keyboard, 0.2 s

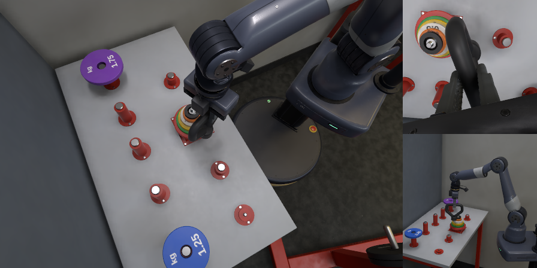R 31 508 247, 0 100 -1, 78 0 -63, 22. Base. Camera 1558, 3 93 36, 100 -3 0

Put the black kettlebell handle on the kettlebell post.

> a18 r10 w34 i1 q8 x11
